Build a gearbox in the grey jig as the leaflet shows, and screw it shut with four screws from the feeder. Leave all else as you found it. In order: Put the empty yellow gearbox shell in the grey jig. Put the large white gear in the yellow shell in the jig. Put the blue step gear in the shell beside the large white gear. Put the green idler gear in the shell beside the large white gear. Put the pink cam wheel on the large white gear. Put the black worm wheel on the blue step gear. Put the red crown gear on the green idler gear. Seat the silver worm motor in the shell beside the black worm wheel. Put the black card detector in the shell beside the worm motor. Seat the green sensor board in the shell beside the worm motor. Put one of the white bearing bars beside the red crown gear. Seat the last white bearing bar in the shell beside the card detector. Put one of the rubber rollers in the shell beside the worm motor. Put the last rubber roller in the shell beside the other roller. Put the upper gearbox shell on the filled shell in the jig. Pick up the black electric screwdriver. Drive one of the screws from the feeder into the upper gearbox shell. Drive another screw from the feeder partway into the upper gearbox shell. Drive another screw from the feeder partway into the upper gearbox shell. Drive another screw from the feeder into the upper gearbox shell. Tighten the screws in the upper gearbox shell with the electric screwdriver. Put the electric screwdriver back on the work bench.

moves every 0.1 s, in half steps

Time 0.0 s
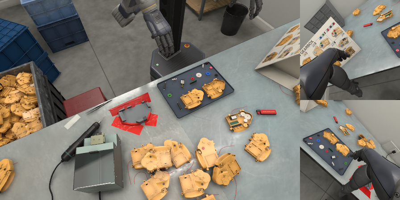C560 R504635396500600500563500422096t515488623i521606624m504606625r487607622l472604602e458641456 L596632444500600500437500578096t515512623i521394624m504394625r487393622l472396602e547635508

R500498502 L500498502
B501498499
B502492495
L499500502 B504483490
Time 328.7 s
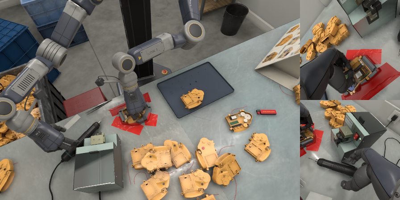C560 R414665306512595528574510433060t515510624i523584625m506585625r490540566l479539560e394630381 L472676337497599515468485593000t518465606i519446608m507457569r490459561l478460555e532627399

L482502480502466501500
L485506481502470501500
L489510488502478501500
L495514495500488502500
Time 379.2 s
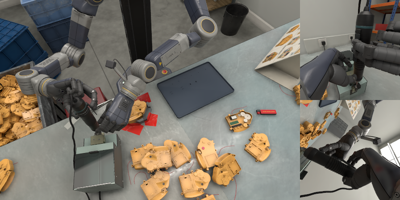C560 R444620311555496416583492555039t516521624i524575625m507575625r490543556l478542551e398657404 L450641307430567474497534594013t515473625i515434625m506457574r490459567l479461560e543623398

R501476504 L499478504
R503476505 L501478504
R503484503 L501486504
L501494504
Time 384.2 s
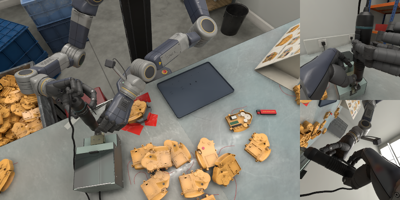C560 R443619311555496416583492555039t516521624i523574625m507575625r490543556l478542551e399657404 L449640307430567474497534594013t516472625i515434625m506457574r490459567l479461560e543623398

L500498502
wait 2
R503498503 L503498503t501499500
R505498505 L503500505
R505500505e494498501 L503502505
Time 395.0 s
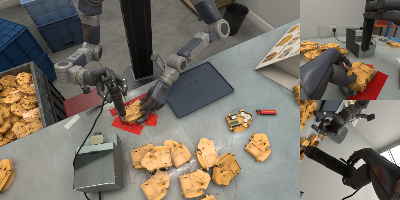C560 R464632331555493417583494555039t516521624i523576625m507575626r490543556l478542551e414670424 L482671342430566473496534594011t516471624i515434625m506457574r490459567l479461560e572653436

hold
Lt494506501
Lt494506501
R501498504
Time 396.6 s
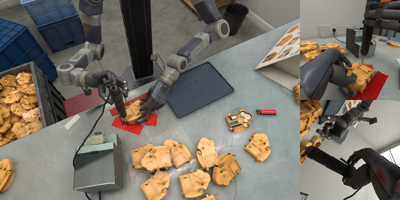C560 R464636331555493417583494555039t516521624i523576625m507575626r490543556l478542551e416671426 L482671342429566473496534594012t515472624i515434625m506457574r490459567l479461560e572653436

R500500502
R500504502t498509498
R500506502 Lt493509500
R500510502t499508499i500497500m500494499
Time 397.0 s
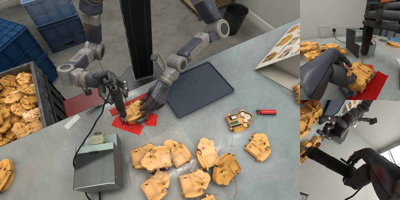C560 R464636331555492417583494555039t514521624i523575625m506575626r490543556l478542551e417671427 L482671342430566473496534594012t515472624i515434625m506457574r490459567l479461560e572653436

R500512500502500501500r500500501
R500512500503500503500t501508499m500495498l501500501 Lt493509501
R500512500t504508499r500499501
R500512500502500501500
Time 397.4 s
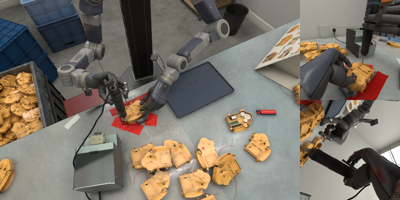C560 R464638331555494416583494555039t512521624i523575626m506575625r490543557l478542552e417671427 L482671342429566473496534594013t515473624i515434625m506457574r490459567l479461560e572653436

R502514500t505508499
R502514501503500503500
R500512502
R500512502503498503500
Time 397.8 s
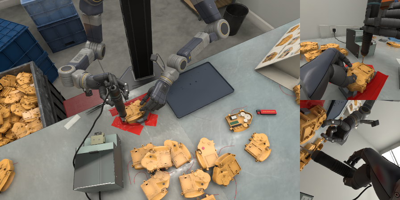C560 R464640331555495416583495555039t513521624i523575626m506575625r490542557l479542552e417671427 L482671342429566473496534594013t515473624i515434625m506457574r490459567l479461560e572653436

hold
R500506500502500501500
R500506500t505508499r500500501
hold
Rt506511498i500496499m500494499l500499501
R502504500t507520495i499491498m500489497
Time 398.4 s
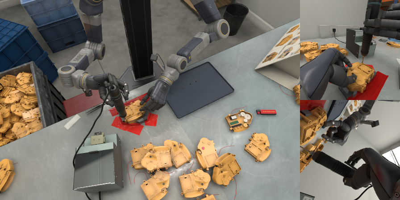C560 R464640331555496417583495555039t514521624i523575625m506575625r490542558l478541552e417671427 L482671342429566473496534594013t515473624i515434625m506457574r490459567l479461560e572653436

Rt507531491i499486497m500484496
Rt507532490i499485497m499484495r500500499l500501499
R500502502t507531490m499484495r500501498
Rt507530489m499483494
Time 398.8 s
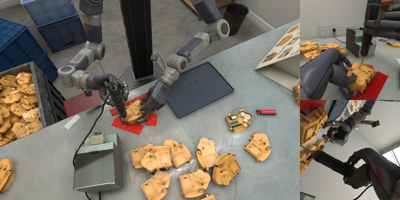C560 R463641331555497416583495555033t515524624i524571625m506573625r490543557l478542552e417671427 L482671342429566473496534594013t515473624i515434625m506457574r490459567l479461560e572653436

R500500502
Rl500500499
R503502503
hold
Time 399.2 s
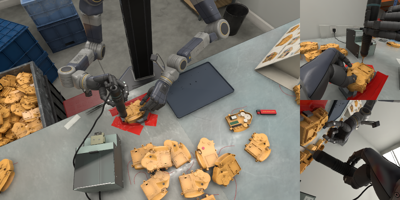C560 R464641331555497417583495555032t515525624i524571625m506573625r490543556l478542551e417671427 L482671342430566473496534594013t515473624i515434625m506457574r490459567l479461560e572653436

hold
hold
Rt507524493i498491498m499487497r500500499
Rt507520495i499493499m499489498
Rt507517496i499495499m500491498
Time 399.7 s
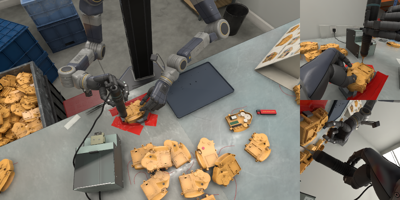C560 R464641331555497417583495555034t515524624i523572625m506573625r490543556l478542551e417671427 L482671342429566473496534594013t515473624i515434625m506457574r490459567l479461560e572653436

R500498502t507516496m500491498
R500490502t507515497i499495499m500492498
R500480500t506515497
R499468502t504514497i499495499m499493498
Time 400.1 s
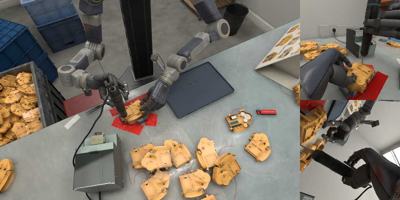C560 R464639331555497417583495555038t518521625i523574625m507573626r490543556l478542551e417671426 L482671342429566473496534594013t515473624i515434625m506457574r490459567l479461560e572653436

R495458503
R483444498t498513497m500495498
R471434491t496513497 Lt494507501
R454434473502500500500t495512498
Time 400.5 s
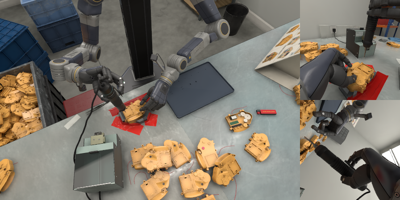C560 R460628330555497417583495555038t521521625i523576625m506573625r490543556l478542551e411668421 L482671342429566473496534594013t515473624i515434625m506457574r490459567l479461560e572653436

R441442455m500495499
R438458443502500500500e447458445
R444476442e455458452
R460494446500502500500t497512497i500494499 Lt494507500
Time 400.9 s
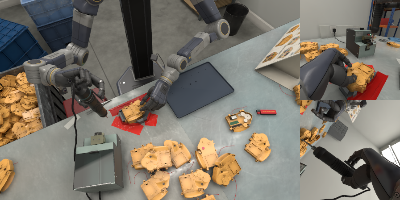C560 R447619318555499417583494555038t519521625i523575625m507574626r490543556l478542551e400659408 L482671342430566473496534594013t515473625i515434625m506457574r490459567l479461560e572653436

R479506456
R491514473
R498518490
R501510498500500500500t497512498
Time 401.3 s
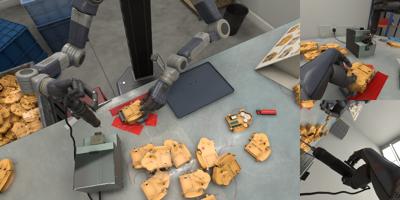C560 R444622311555499416583493555038t518521624i523575625m507574626r490543556l478542551e399657405 L482671342430566473496534594013t515473624i515434625m506457574r490459567l479461560e572653436

R502502501 Lt494506500
Rt496512498
Ri500495500
hold
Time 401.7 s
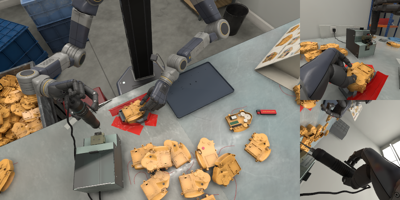C560 R444622311555499416583493555039t516521625i523575625m507574626r490543556l478542551e399657405 L482671342430566473496534594013t515473624i515434625m506457574r490459567l479461560e572653436

R500498502496500501500
R502500501493500504500
R504500501491500504500 Lt495505501
R504500501491500504500
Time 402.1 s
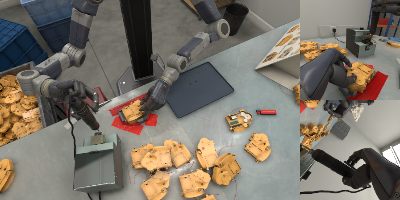C560 R444623311555496417583497555039t516521625i524575626m507574626r490543556l478542551e399657405 L482671342430566473496534594013t515473624i515434625m506457574r490459567l479461560e572653436

R504502501493500504500
R502504501
hold
Rt499512498i499495499
